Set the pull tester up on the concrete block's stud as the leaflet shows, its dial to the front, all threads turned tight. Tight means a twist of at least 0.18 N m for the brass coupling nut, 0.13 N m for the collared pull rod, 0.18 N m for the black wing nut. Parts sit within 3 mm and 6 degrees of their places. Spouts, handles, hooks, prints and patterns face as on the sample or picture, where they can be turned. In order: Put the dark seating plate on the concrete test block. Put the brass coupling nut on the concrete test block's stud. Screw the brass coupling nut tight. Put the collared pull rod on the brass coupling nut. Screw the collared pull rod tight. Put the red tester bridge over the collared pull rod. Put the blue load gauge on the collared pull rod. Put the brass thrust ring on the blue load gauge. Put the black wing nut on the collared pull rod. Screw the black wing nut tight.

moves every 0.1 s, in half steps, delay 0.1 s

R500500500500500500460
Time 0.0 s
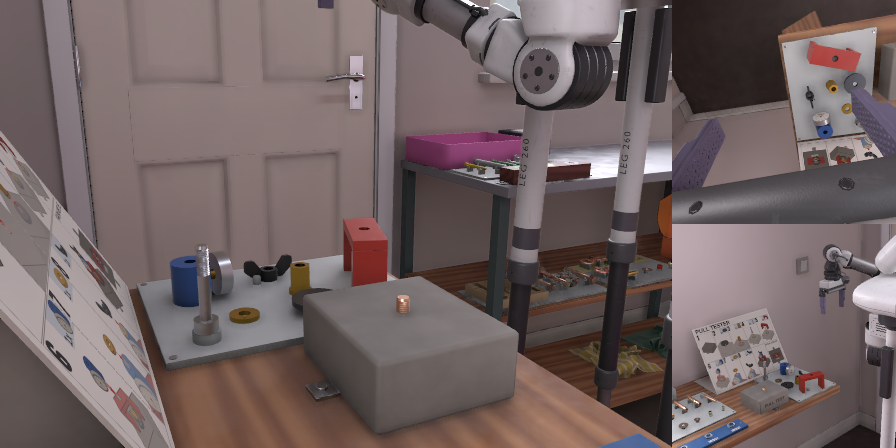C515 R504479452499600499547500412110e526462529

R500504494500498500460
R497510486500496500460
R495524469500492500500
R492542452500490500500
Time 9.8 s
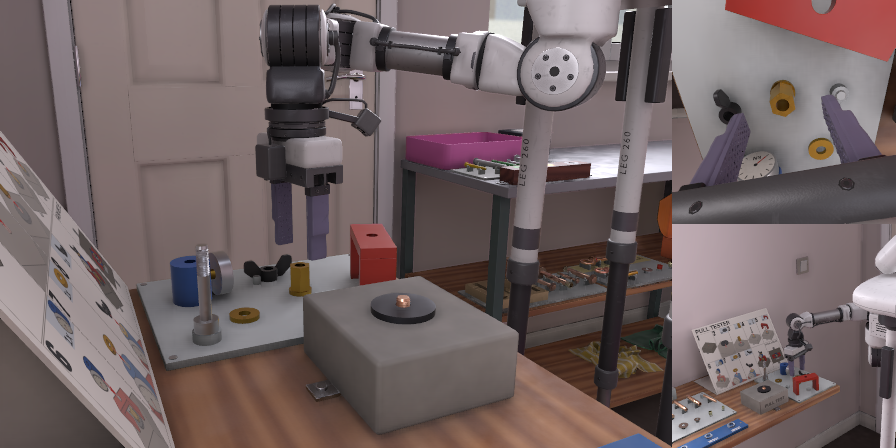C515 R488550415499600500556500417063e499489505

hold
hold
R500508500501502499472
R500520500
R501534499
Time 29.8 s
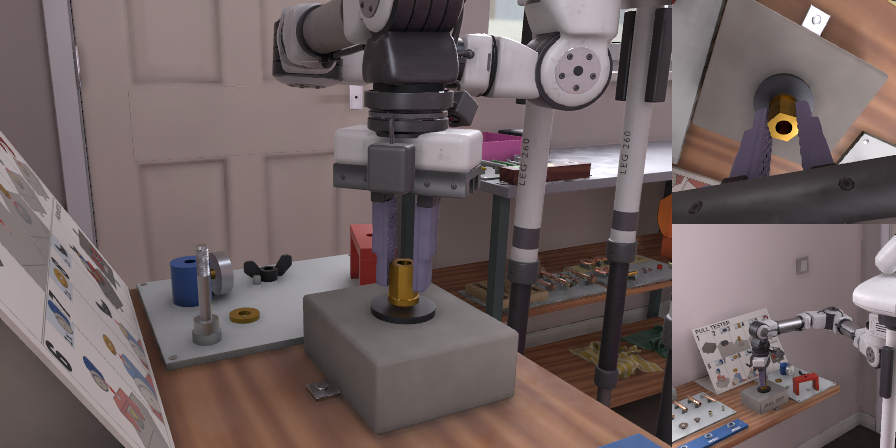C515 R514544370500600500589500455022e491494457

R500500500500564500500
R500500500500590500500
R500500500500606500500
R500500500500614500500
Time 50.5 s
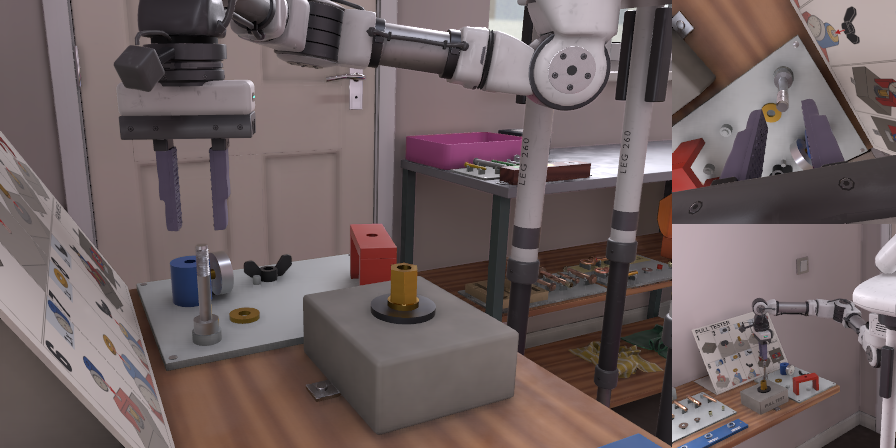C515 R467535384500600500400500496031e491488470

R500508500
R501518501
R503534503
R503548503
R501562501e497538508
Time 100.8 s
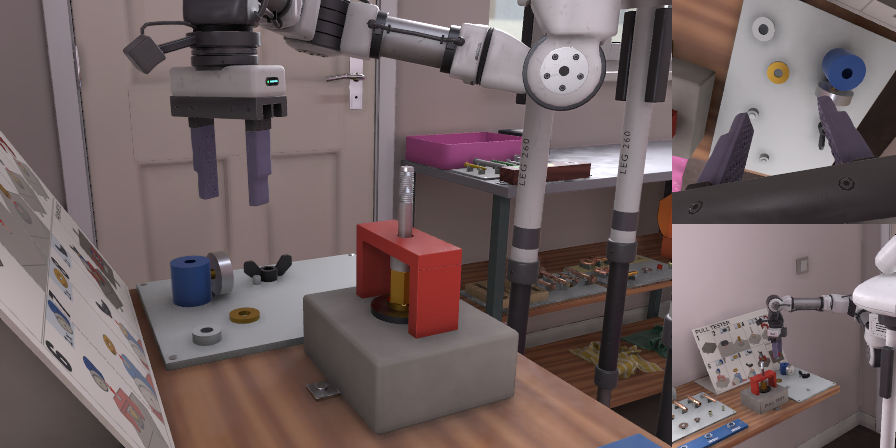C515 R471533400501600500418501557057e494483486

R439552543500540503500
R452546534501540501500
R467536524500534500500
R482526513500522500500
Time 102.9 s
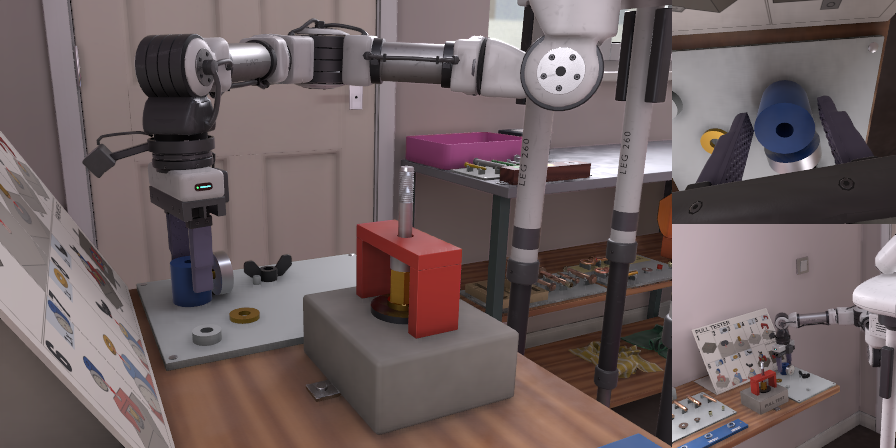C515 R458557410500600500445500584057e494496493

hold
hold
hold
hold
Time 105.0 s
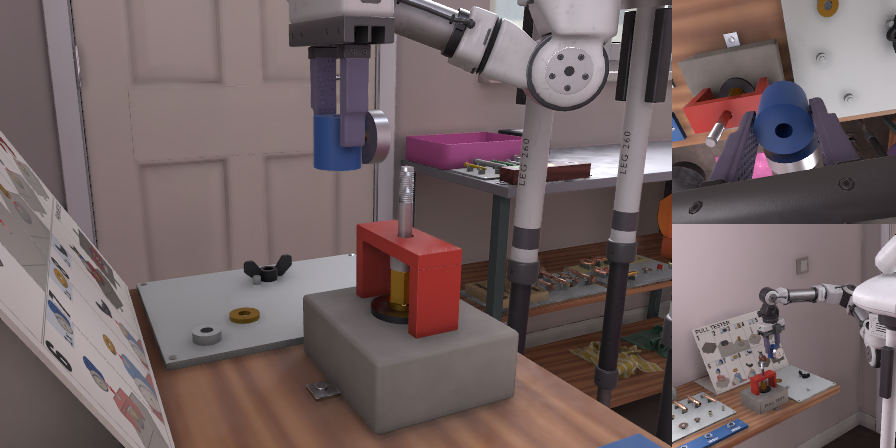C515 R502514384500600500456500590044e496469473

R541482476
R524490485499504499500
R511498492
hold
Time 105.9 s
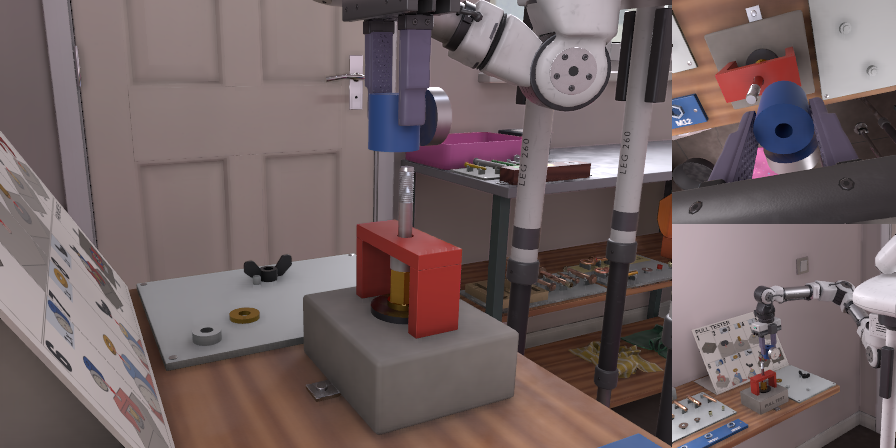C515 R512510377501600500459501591044e498465466

R509502466
R506504469
R504506479
R501506490
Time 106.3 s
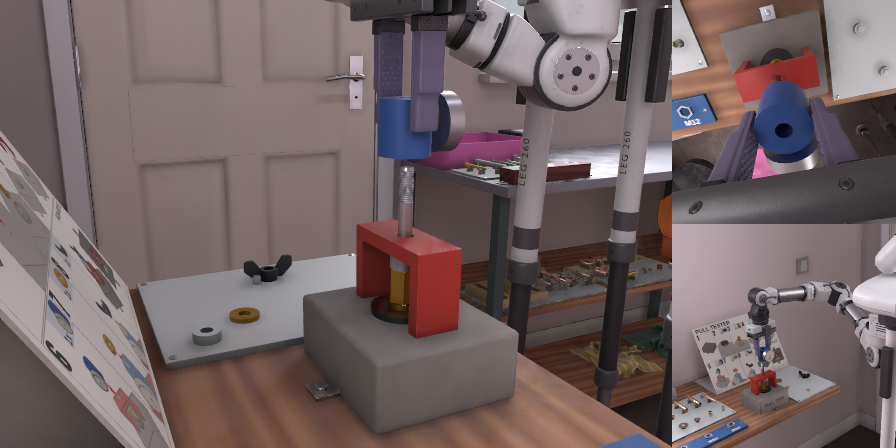C515 R514511371500600501458499591044e498465459

R501508499
R501510501
R500510500
R500518500
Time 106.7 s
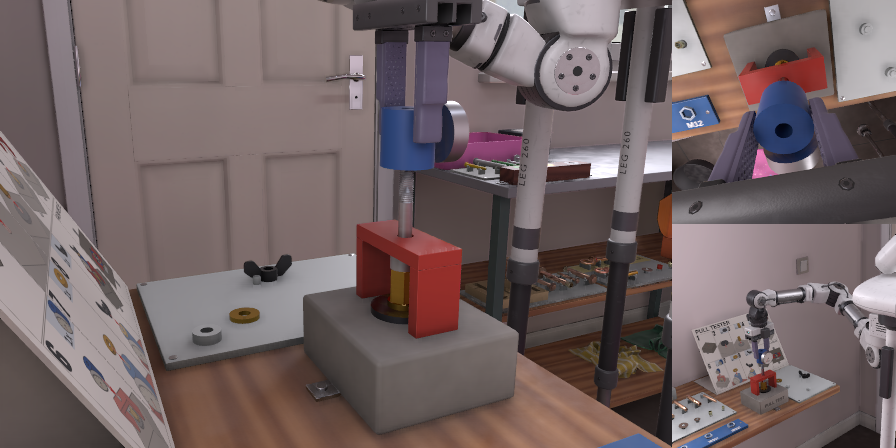C515 R514513370500600500458500591044e498466458

R501528501
R501540501
R500548500
R500544500
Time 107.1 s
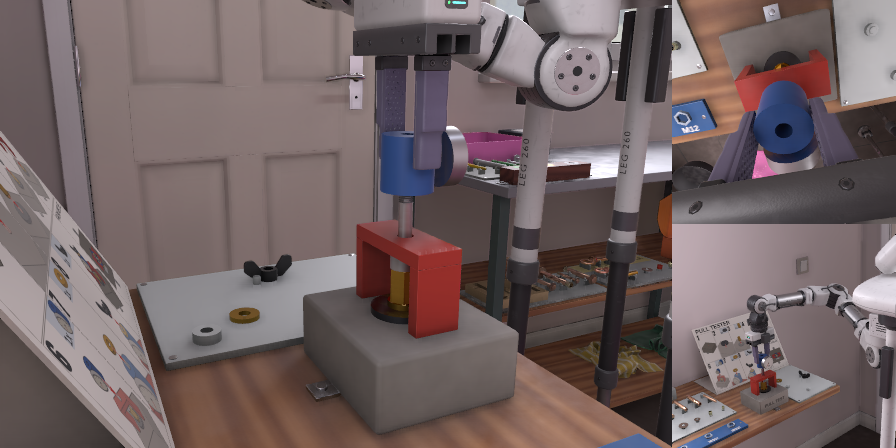C515 R514519370500600500458500591044e497468458

R500534500499500499500
R501520501
R501510501
hold
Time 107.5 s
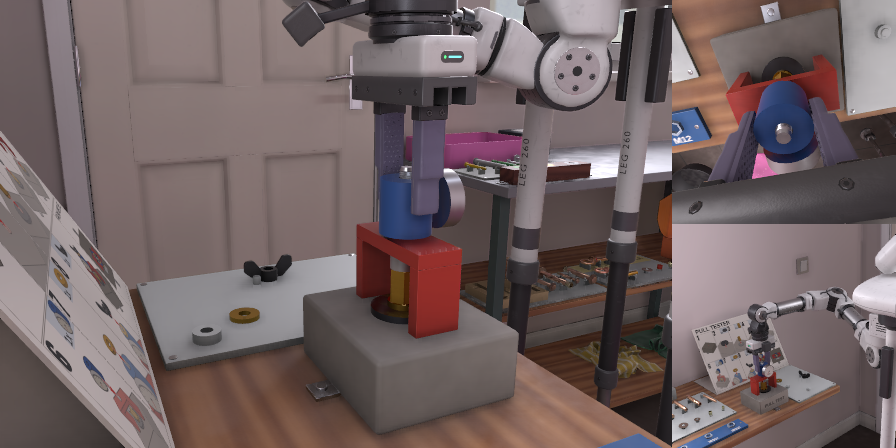C515 R514527370500600500458500591044e496472459

R500500500
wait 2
R500502500500500500510
R500502500500500500509
hold
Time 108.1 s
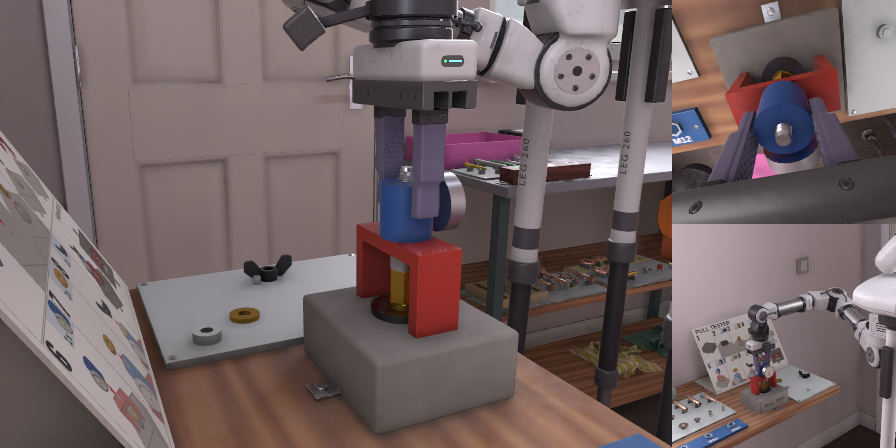C515 R514527370500600499458501591045e495472459

R500500500
R500492500
R500482500
R500464500
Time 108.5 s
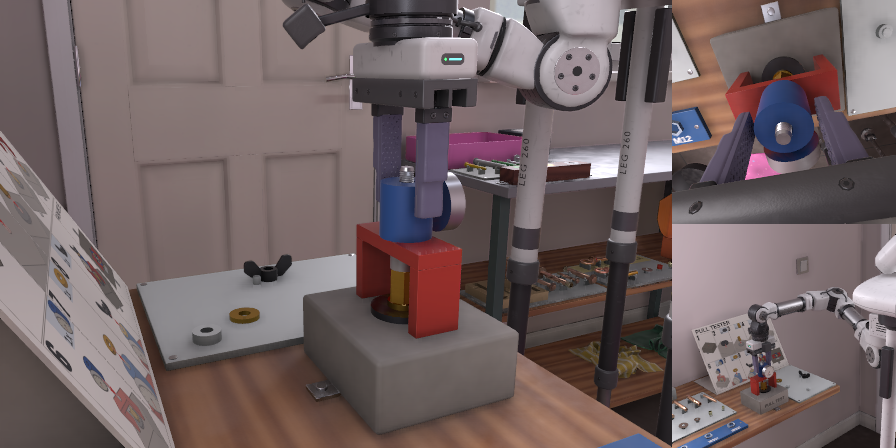C515 R514526370500600500458500591053e496472459

R500444500
R493438504
R483450511
R465474521
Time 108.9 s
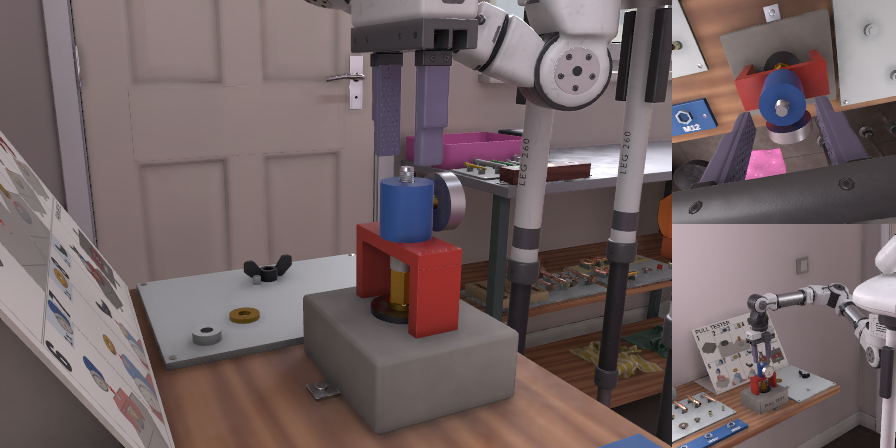C515 R513515370500600499458501591053e497467459

R447504535e491516537
R433532546
R426554550
R428564549
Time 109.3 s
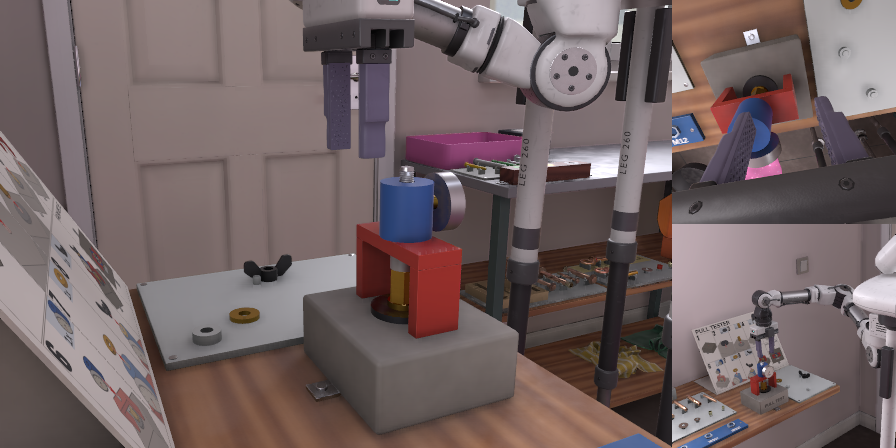C515 R501518378500600500459501591053e496470467

R432570548
R435576545
R436580543
R440582539
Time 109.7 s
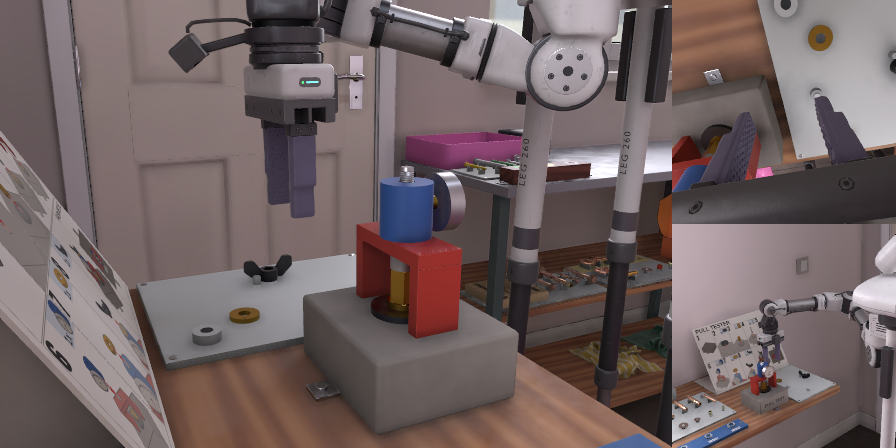C515 R487533388500600500458500591053e494478478

R447584535
R459582529
R470572521
R483554511
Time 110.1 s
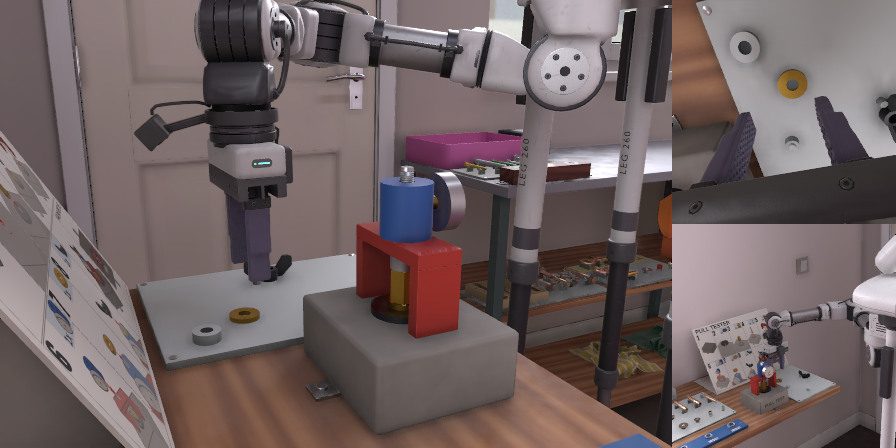C515 R476551396500600500458500591053e493487484

R491536506
R497520503
hold
R500500500
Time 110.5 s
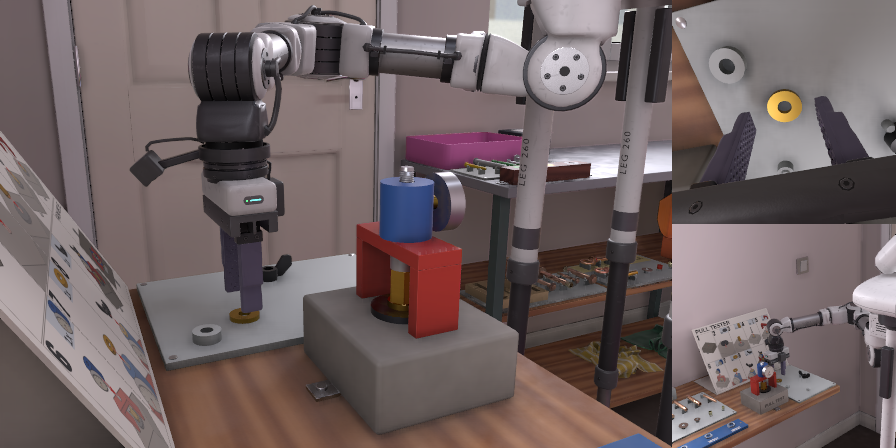C515 R474558397500600500459500591053e492492485

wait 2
R500510500500500500492
R501520501
R501524501
R501520501
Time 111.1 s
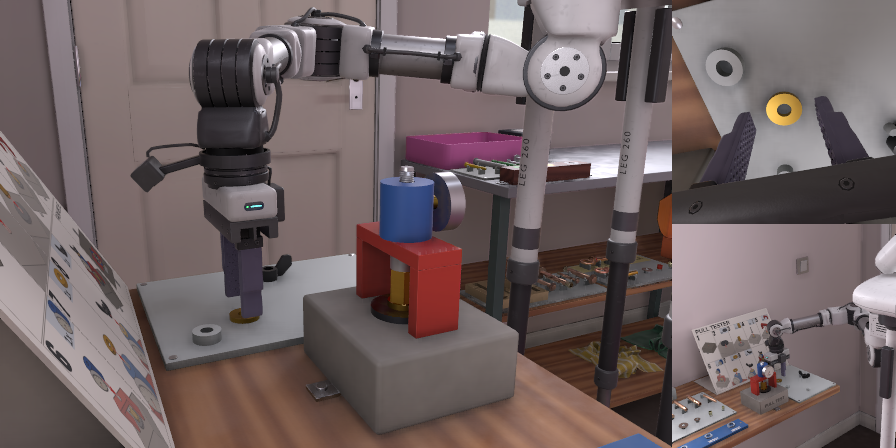C515 R475560397500600500459500591051e492493485

R500512500
hold
hold
hold
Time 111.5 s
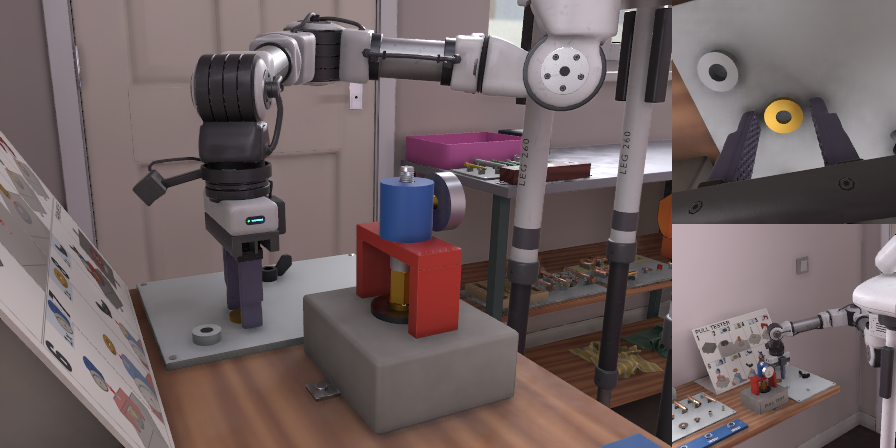C515 R475563397500600500459500591045e492494485

hold
hold
R500500500500500500483
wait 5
R500494500500500500495
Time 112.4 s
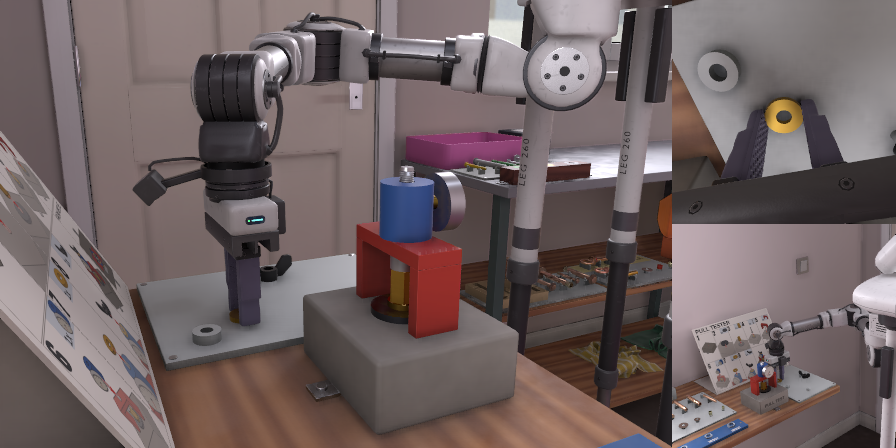C515 R475563397500600500459500591031e492494485

R500486500
R501468499
R506446497
R516426493e503470497
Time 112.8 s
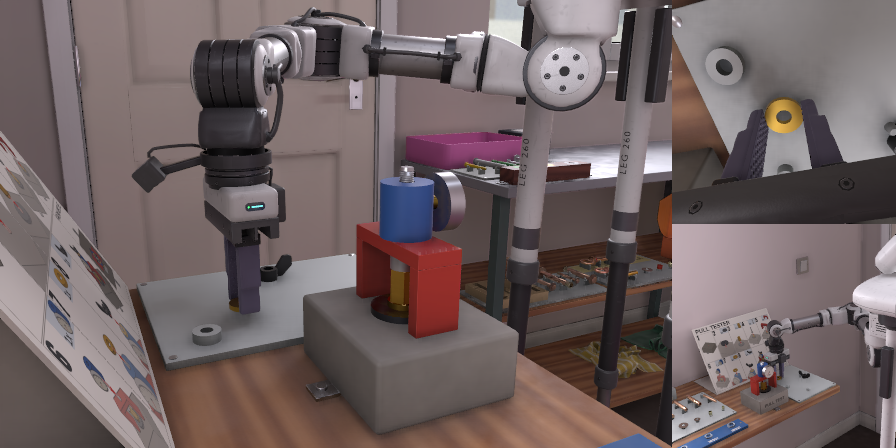C515 R475558397500600500459500591030e492492485

R528414486
R540412478
R551416472
R558422468
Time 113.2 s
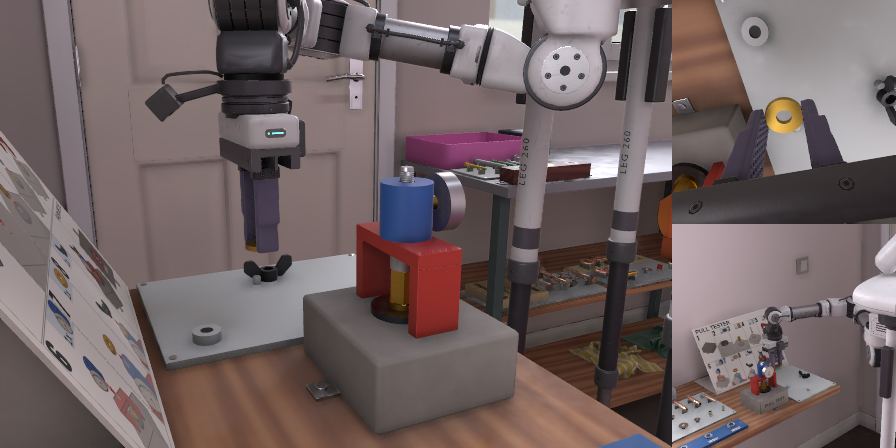C515 R482540393500600500459500591030e493484484

R564426465
R568432464
R571438461
R572444459
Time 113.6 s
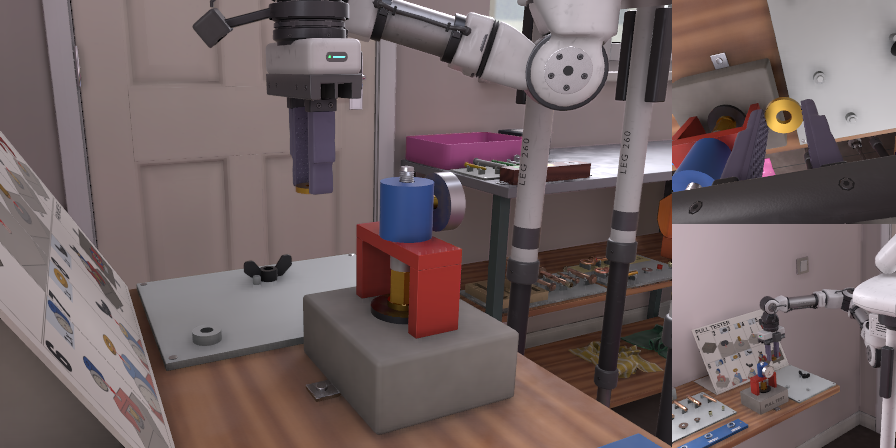C515 R496525386500600500458500591030e495475477

R572450459
R568460464
R557474469
R543490478500500500500
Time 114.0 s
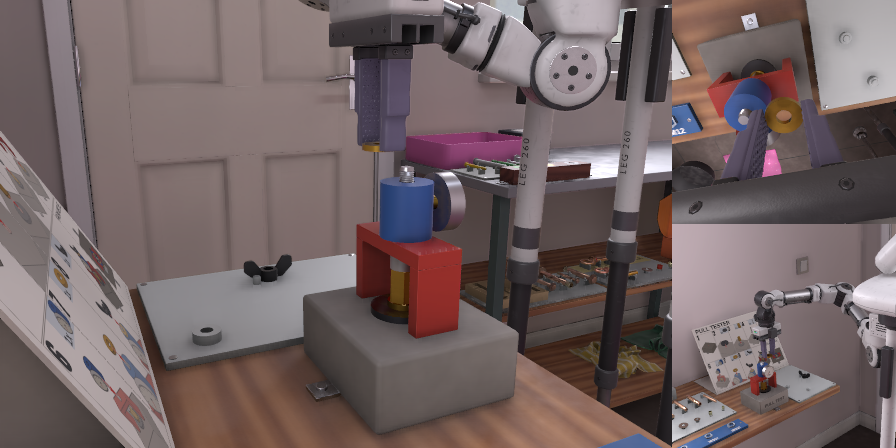C515 R511515377500600500458500591030e497468468

R526502486
R511508494
R503506497
hold
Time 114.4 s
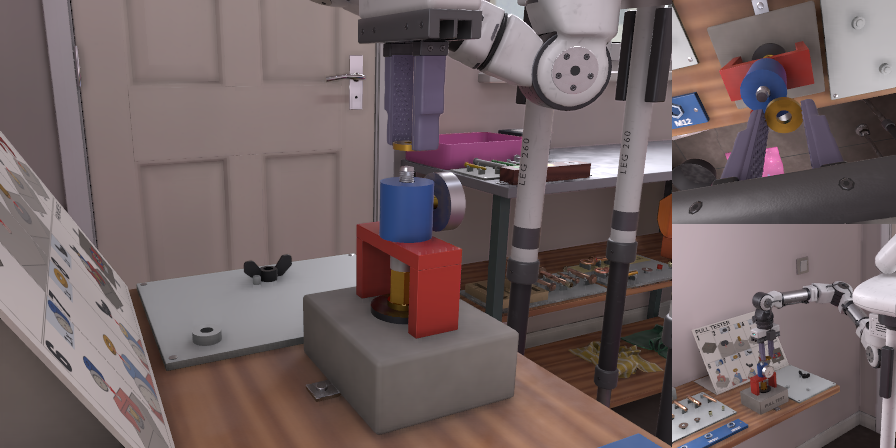C515 R515515375500600500458500591030e497466463

R500500500
hold
R499500496
R496500487
R493504482
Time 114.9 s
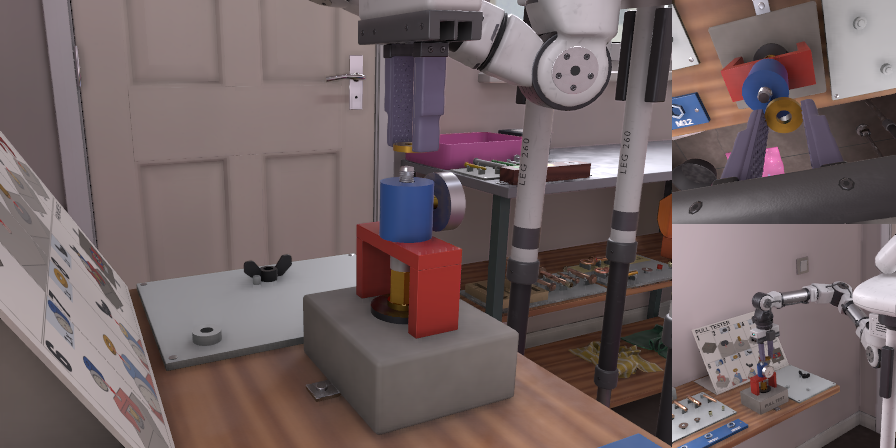C515 R515515374500600500458500591030e497466463

R492506477
R494508480
R497508489
R499508496
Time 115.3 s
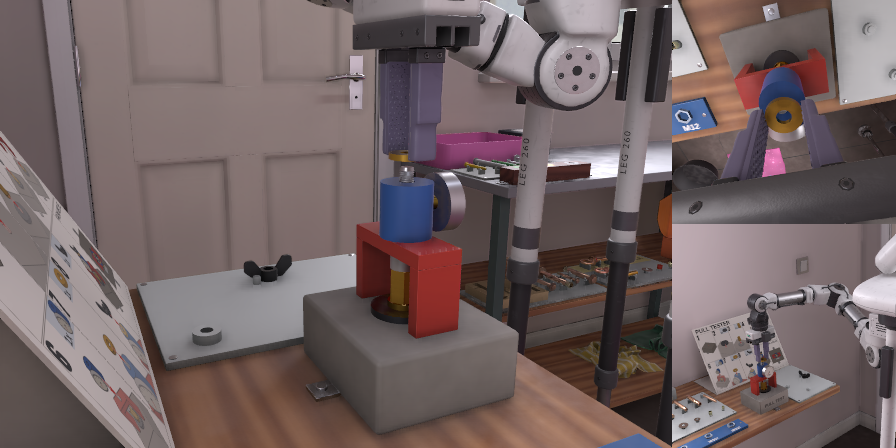C515 R514516370500600500458500591030e497467459

R499510499
R500512500
R500516500
R500514500
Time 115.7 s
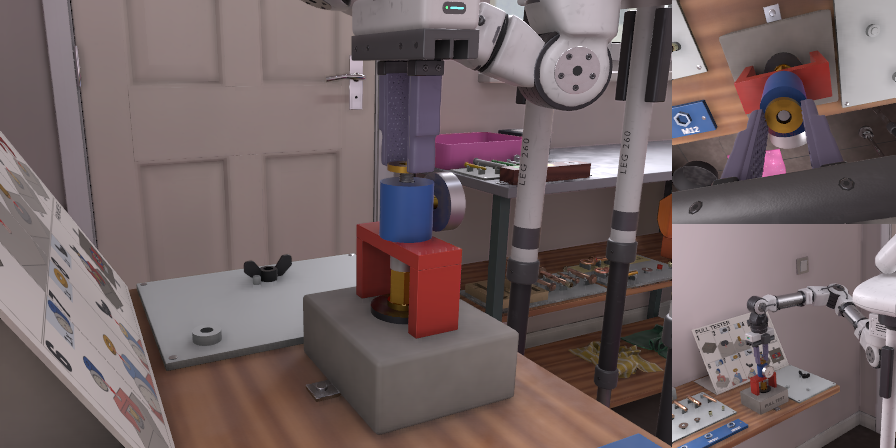C515 R514519370500600500458500591030e497468459

R500512500
hold
R501504501
hold
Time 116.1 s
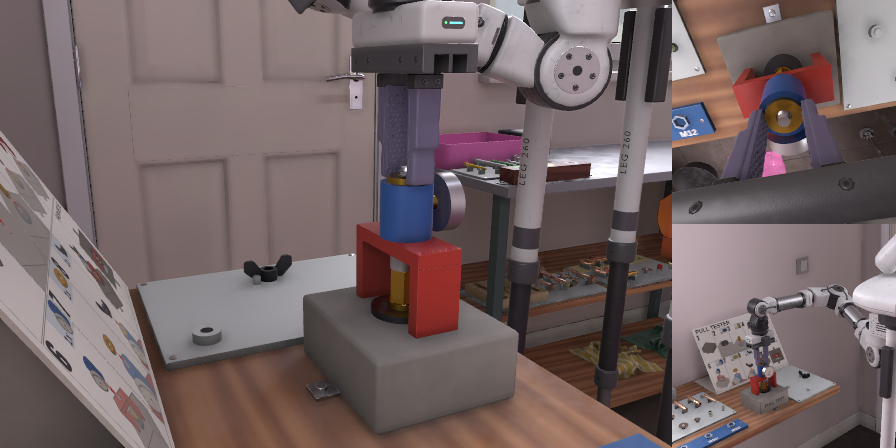C515 R514521370500600500458500591030e497469459

hold
R500502500
R500502500500500500510
R500502500500500500509
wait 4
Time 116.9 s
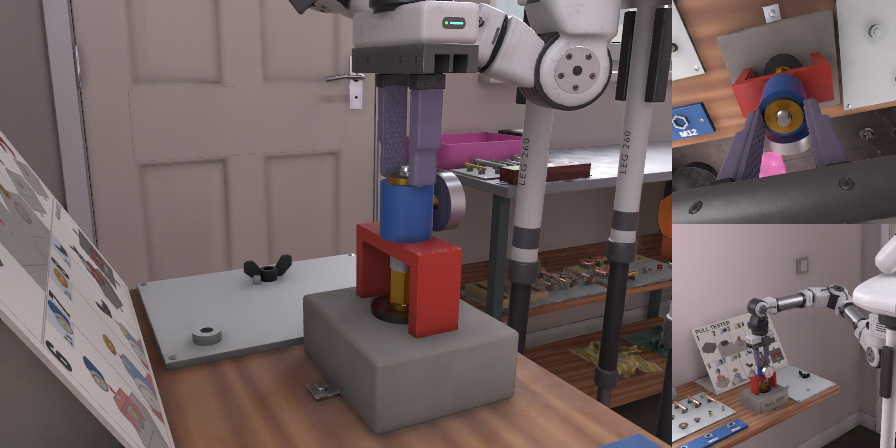C515 R514521370500600500458500591039e497469459

R500494500
R500482500
R496472504
R491466514500498500500
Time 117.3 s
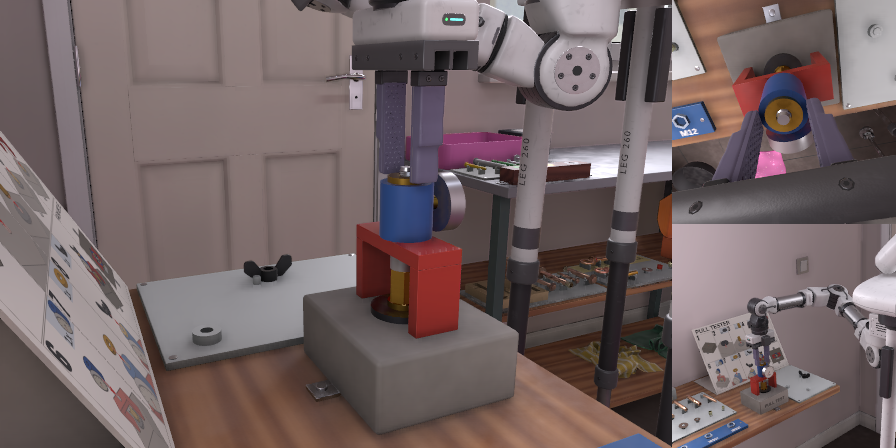C515 R514520370500600500458500591039e497468459

R479476532e498500533
R464494555500498500500
R451514573500496500500
R446526584500496500500
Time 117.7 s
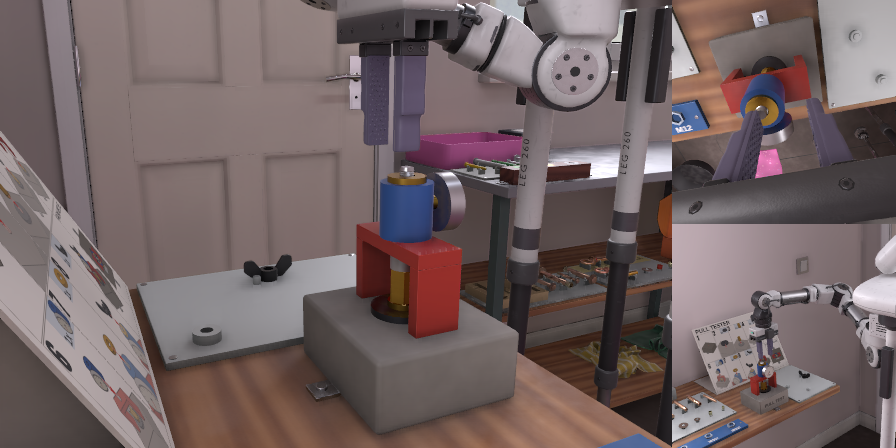C515 R510515376500600500457500590039e497468466

R446534587501496499500
R447540586501496499500
R447546586500496500500
R447550583500496500500
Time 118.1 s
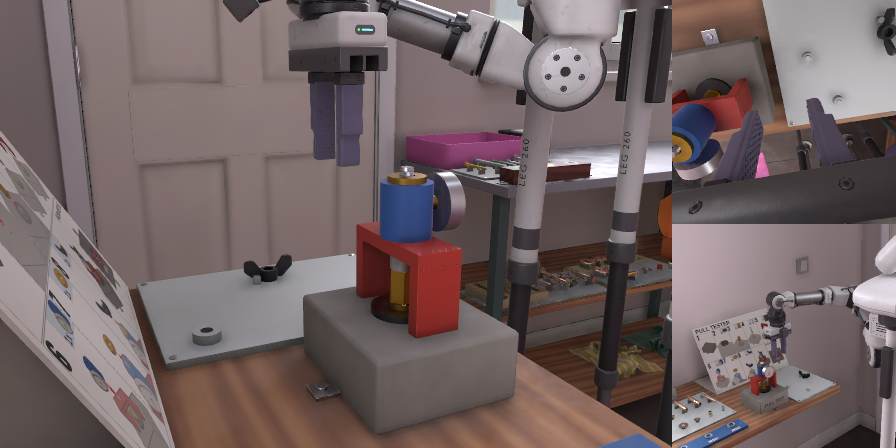C515 R498522395500600500455500589039e496473485

R449552582500496500500
R450556580500496500500
R451562576500496500500e517548565
R456568569500496500500
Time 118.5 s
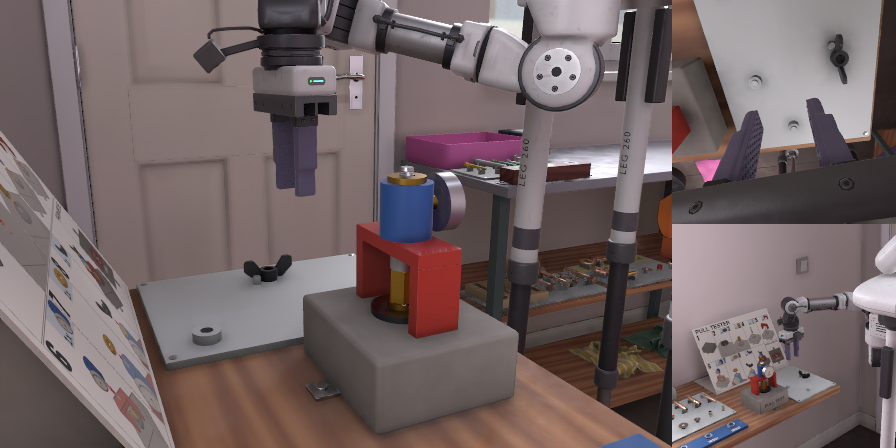C515 R487533412500600499452501588039e499481502

R463566556501496501500
R474560542501496501500
R484548527
R493536513500498500500
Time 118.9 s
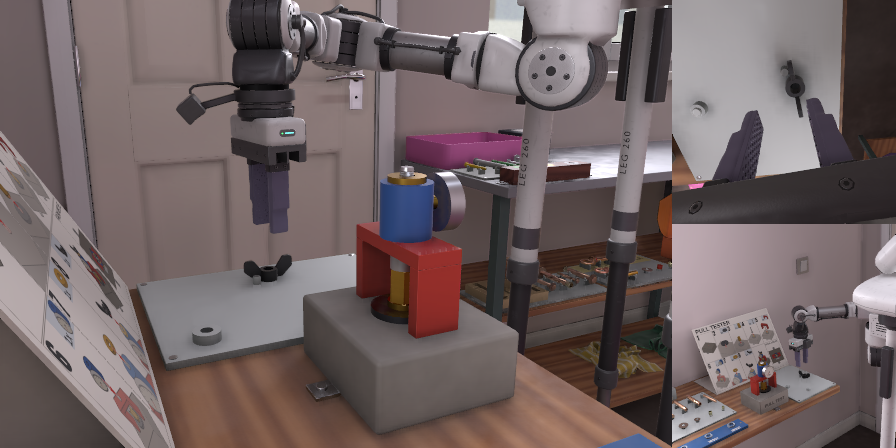C515 R479547425500600500449500586039e503490512

R497520503
hold
hold
R500500500
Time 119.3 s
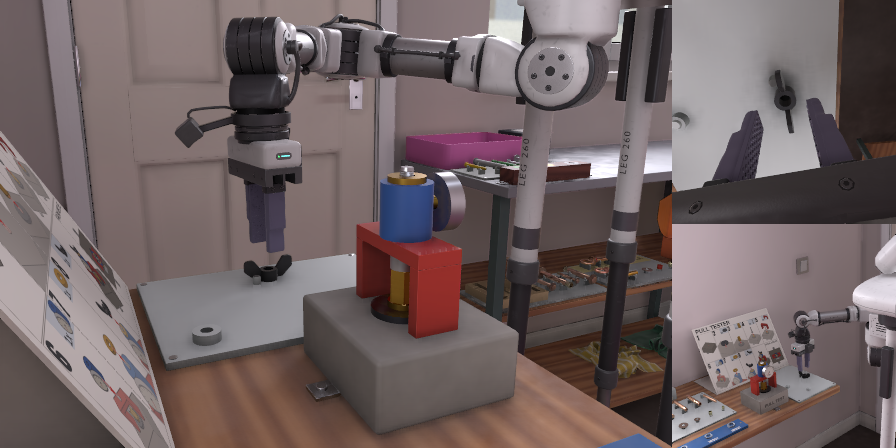C515 R478552426500600500449500586039e503493514

hold
R500504500
R501514501
R501526501
R501540501
R500540503
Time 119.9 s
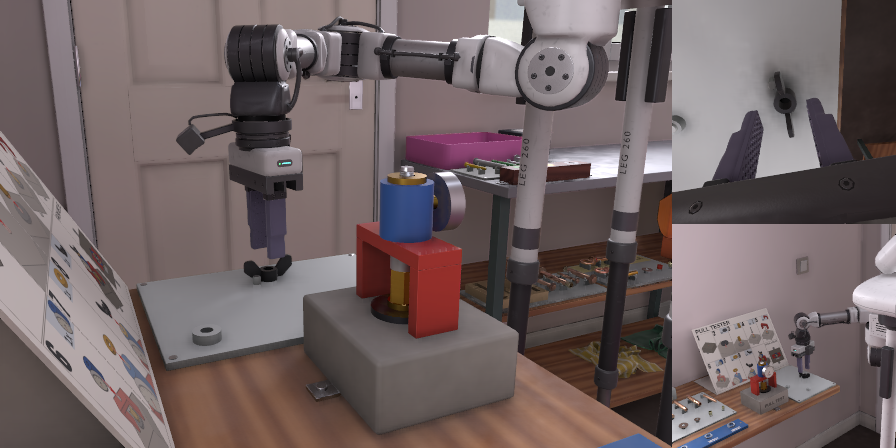C515 R478555427500600500449500586039e503494514

R500530500
R500518500
hold
hold
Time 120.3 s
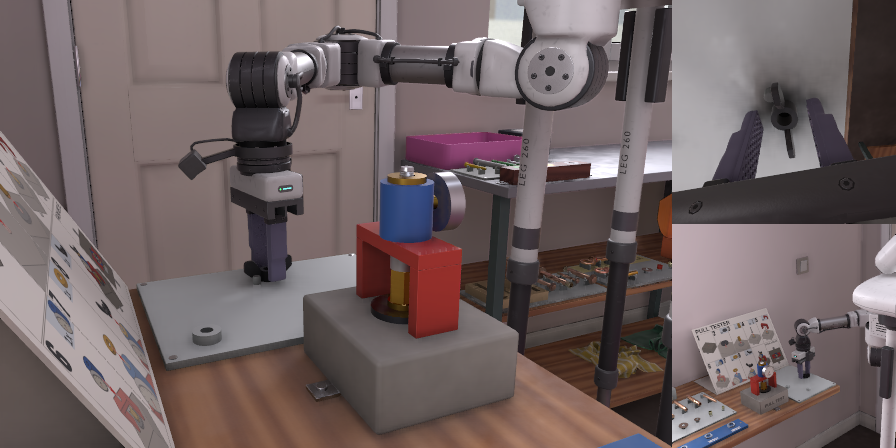C515 R478562427500600500449500586039e503497514

hold
R500500500500500500474
hold
hold
hold
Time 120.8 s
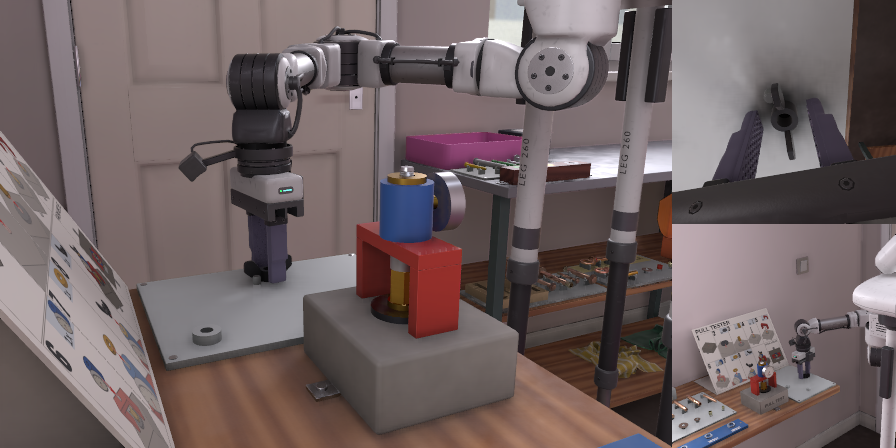C515 R478562427500600500449500586035e503497514

hold
hold
R500494500
R500484500
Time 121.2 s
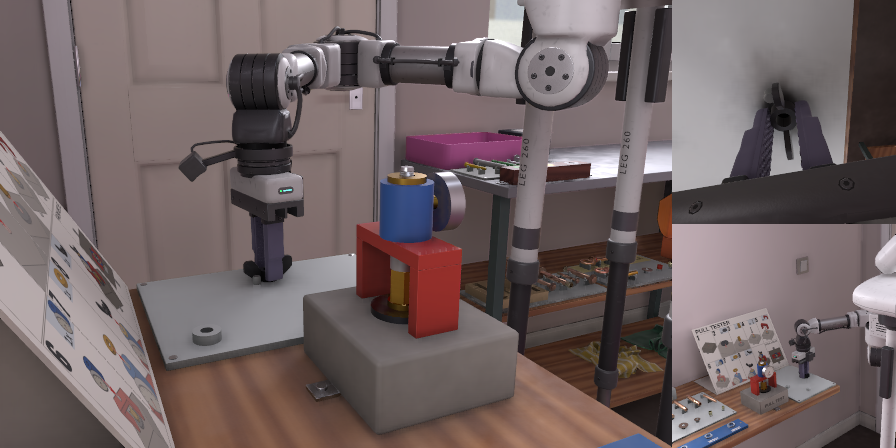C515 R478562427500600500449500586021e503497514

R501470496500496500490
R507454487500486500500
R519442470500468500500
R530434451500442500500
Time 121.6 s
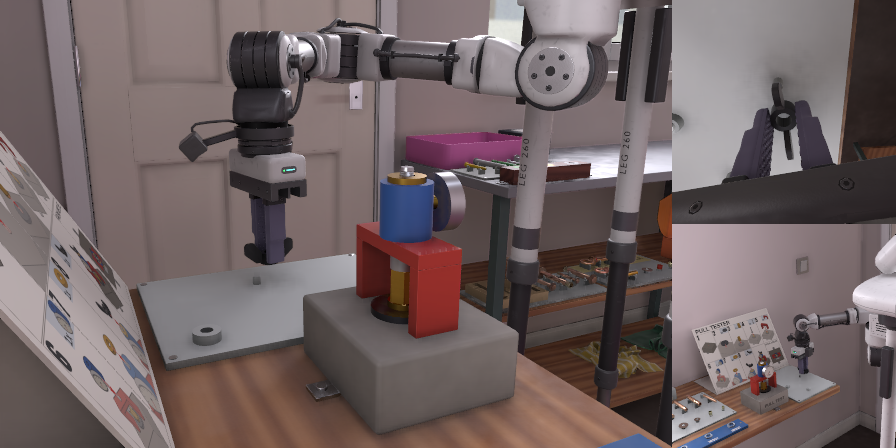C515 R479554425500600500443500582021e503494513

R539434439500422500500
R541438434500412500500
R543440430499408499500
R544442428499406499500e476490431
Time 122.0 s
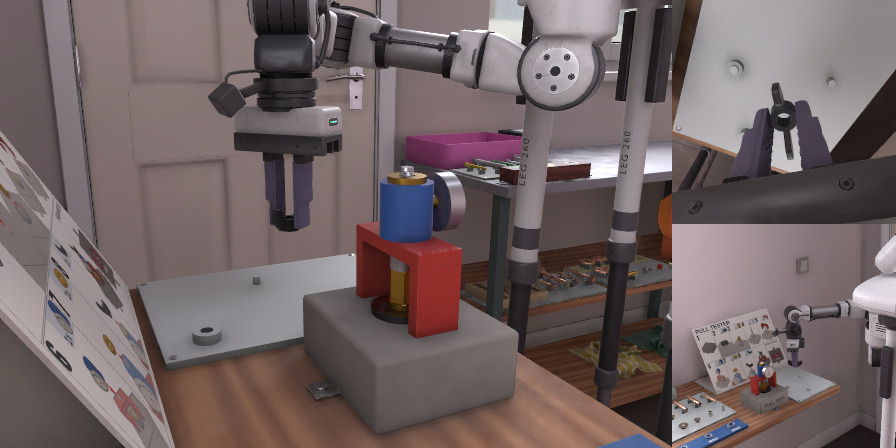C515 R487540412500600500407500537021e499488503

R543444427500404500500
R544446425500404500500
R546448424500406500500
R547450425499406499500e495462421
